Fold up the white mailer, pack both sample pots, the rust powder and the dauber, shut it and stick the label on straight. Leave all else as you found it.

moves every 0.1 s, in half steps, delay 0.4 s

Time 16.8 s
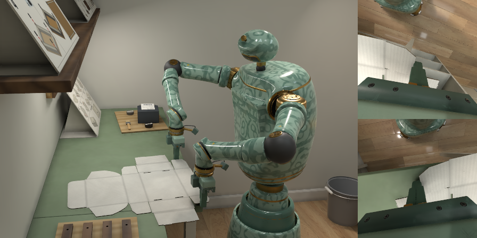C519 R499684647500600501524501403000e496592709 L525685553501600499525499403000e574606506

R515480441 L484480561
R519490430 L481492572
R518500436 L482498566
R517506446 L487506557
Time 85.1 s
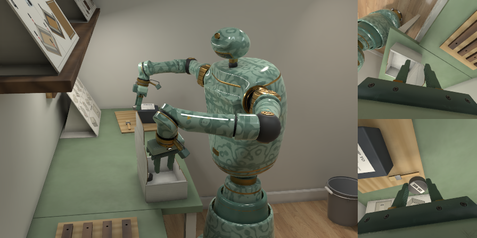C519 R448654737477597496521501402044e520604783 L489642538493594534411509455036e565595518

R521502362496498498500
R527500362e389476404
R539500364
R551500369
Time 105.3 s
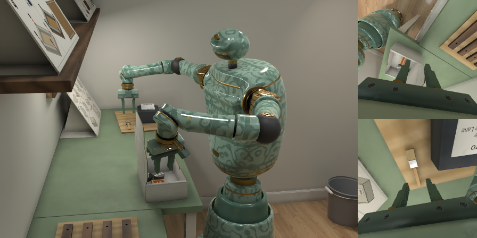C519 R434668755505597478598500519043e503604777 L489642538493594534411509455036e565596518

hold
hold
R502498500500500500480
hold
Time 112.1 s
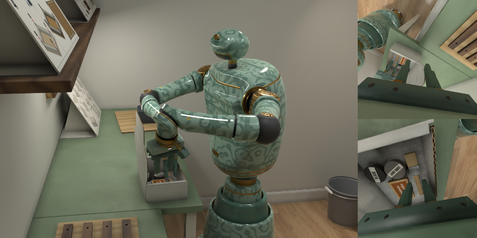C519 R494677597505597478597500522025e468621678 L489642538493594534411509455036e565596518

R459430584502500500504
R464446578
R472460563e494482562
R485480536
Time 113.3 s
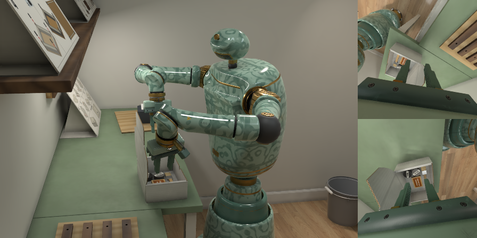C519 R481641622505597478598500522035e460598703 L489642538493594534411509455036e565596518

B498502498
B493508493
B487516487
B481523481
B477529476
B474532474
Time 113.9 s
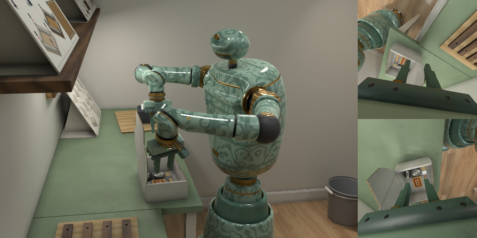C519 R481641622505597478598500522035e461598703 L489642538493594534411509455036e565596518

B474532474
B476530475
B480525479
B485518485
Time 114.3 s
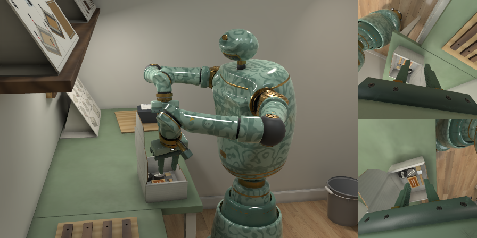C519 R490641621504597478599500517035e474598704 L493642537495594534409509460036e568596513

B492510492
hold
hold
hold
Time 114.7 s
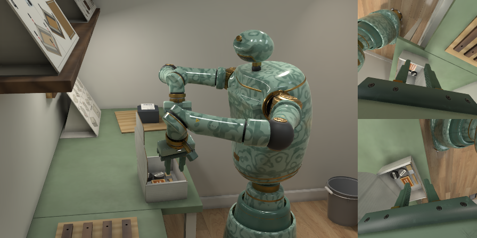C519 R501641619502597478600500509035e492598703 L499642535497594534406509467036e572596506

hold
hold
hold
R498498502 L498498502
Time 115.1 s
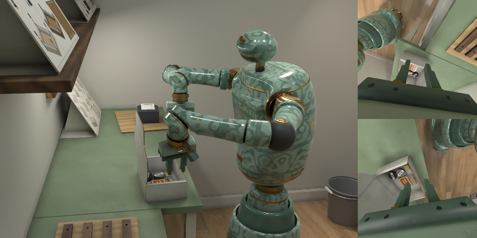C519 R503641619502597478600500508035e495598703 L500642535498594534406509468036e572596504

R481492510502496500500 L488496502506502503500
R459484519502492500500 L473492503513504508500
R436476528504490499500 L461492505519504510500
R421472534504488499500 L453490506521504511500
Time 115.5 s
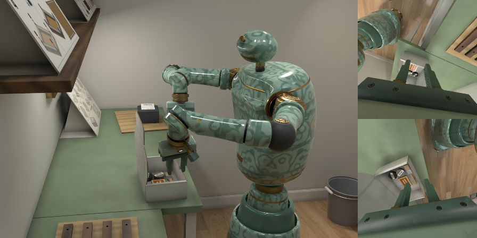C519 R503641619502597478600500508035e495598703 L500642535498594534406509468036e572596504

R411470533504486500500 L445488507525506513500
R404472530504486500500 L443488507527506513500
R401478518504490500500 L444490509525504513500
R403486504504494500500 L450496512521504513500
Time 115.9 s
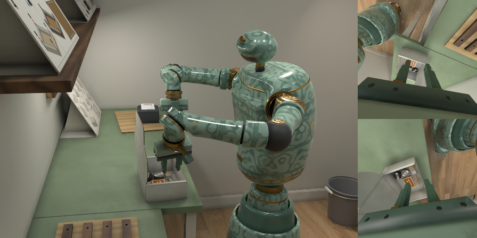C519 R495638623503598479599499513035e495597705 L494641535495590542405508471036e569597505

R414494491 L464506516515504510500e469526518
R429498485 L478512517509502505500e480530514
R445500487 L490514517504500502500e491524507
R461500489 L496510514e500514502
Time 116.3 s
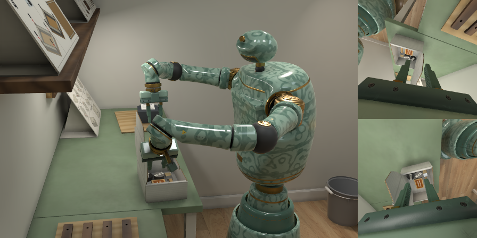C519 R474632629506598482597498522035e495595705 L482638537489580559403505476036e560600510

R481500494 L499506508e502506500
R494500497 Le500504500
hold
hold
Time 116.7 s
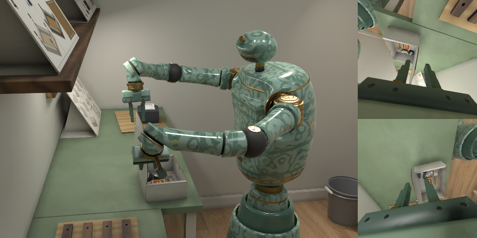C519 R458631627507598484597497524035e495594694 L476641540487575565402502479036e555605513

hold
L502498500
R502498498
hold
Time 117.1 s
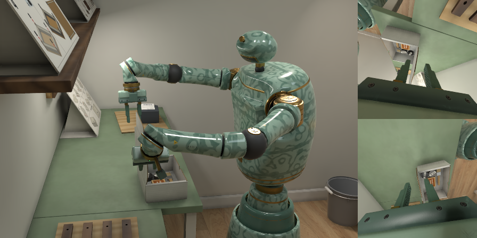C519 R455631626506598484597498523035e495595691 L476642541487575565402502478036e555607513

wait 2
R504528497 L498516516
R507556493500502500495 L494534532500498500494
R505556493 L494536533
R503536494500502502486 L495526524500500500486
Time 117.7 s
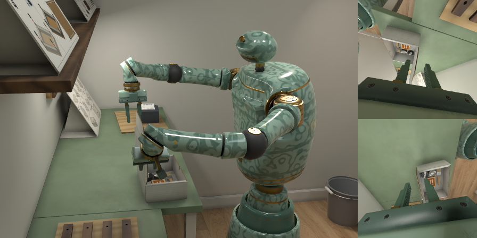C519 R456631626506598484597498523035e495595691 L476642541487575565402502478036e555606513

R504518497 L500512514
R502506500500500500484 L501502504500500502484
hold
R502498500500504500500 L502500500500496500500
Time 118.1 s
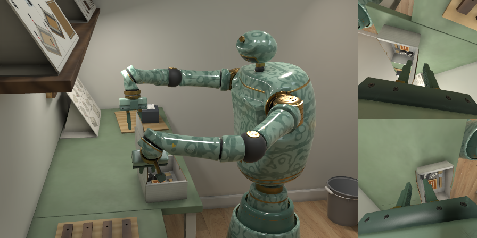C519 R456640625506598484597498522030e494600692 L475647546487575565403502478030e555609514

R510498501500522500500 L510500501500478500500
R520498502500544500500 L517500506500456500500
R528496500500566500500 L527500511498434500500
R533496496500580498500 L532500518498420500500
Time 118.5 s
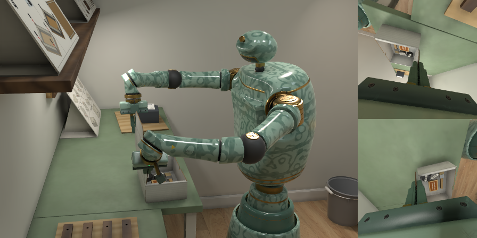C519 R456643624505599484597498522002e494601692 L475649548486575565402501478002e555610514

R531496492500580498500 L529500524498420500500
R528496489500574498500 L525500525500428498500
R524498487500572498500 L519502527500432498500
R520498482500570498500 L514502530498432498500
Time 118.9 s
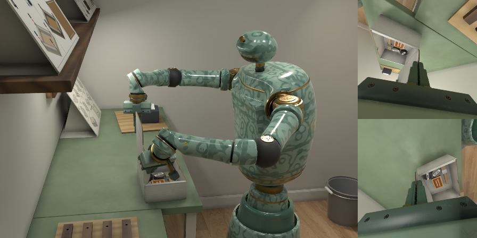C519 R460643625500599483600499491002e494600697 L478649549467575557414501449002e567610506

R519498480502570498500 L510502532498432498500e458490513
R517498476502572498500 L506504533500428498500e430502528
R515498474500578498500 L500504534500422496500e402512544
R517502476498570504500 L500506532500432504500
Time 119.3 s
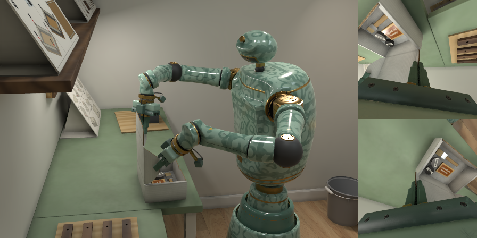C519 R466643622490599486579500439002e495593698 L483649555441575529456501410002e578607502

R521508491494540519500 L508514519496462520500
R534516504490512535500 L519524508492490535500
R543526509488500547500e501492526 L530534504488498549500
R545534512487500553500e501496508 L530540504485498555500
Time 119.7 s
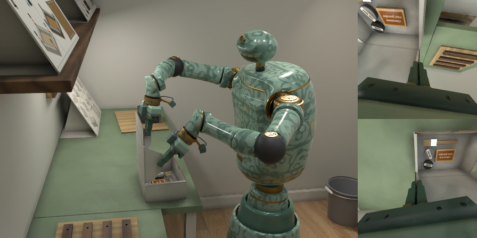C519 R470642617484599495534500406002e496585690 L484648561435575493511500401003e564607508

R541540509485500553500e500504486 L526542503485498555500
R533534506487500543518 L520538502487498543500
R520516502491500521500 L512522500493498521500
hold
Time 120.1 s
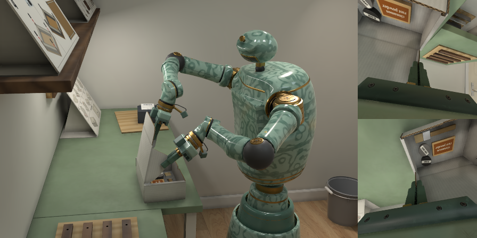C519 R476646617458591492517500402002e497581691 L488652565419555479527502404002e561615511

hold
R502496500500500500504
R510490503
R519478506502496498500
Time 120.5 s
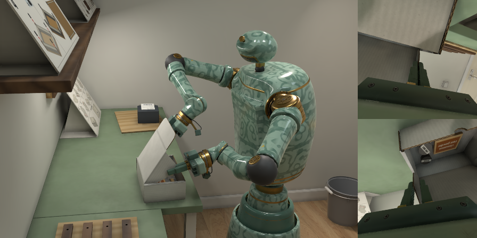C519 R482653618433572486518497402020e497582687 L492658566406525476526504404002e565628512

R525462511506490499500
R526450517514478498500
R521438525525458495500
R512434530533444492497
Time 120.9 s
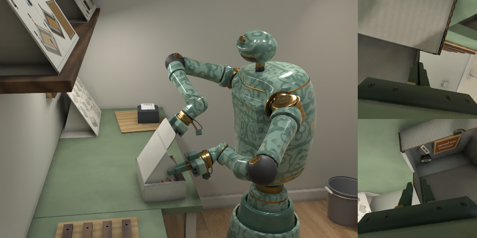C519 R483652618433572485518497402024e498581688 L492658566406525475526503404002e565628512

R507436527537438493500
R502440514537438493500
R496444500537438491500
R492450487537438491500
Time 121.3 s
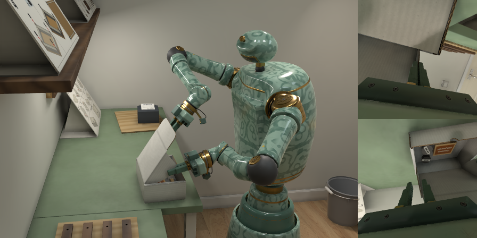C519 R488642622437576482535507407024e500574695 L492658566406525475526503404002e565628512

R489456472537438493500e496502471
R487460458537438493500
R484464448537438493500
R484470437535440494500
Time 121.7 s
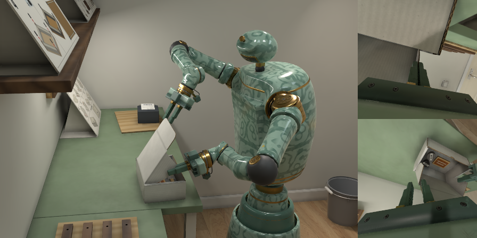C519 R489629625453585478574525437021e502570707 L492658566406525475526503404002e565628512

R485482424531446494500
R490498416525458495500
R496516419514476500500
R499526429
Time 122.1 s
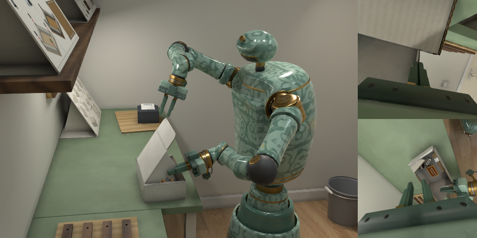C519 R486620617468594485594530486021e501570697 L492658566406525475526503404002e565628512

R501524446
R500516464498500502500
R500508484
hold
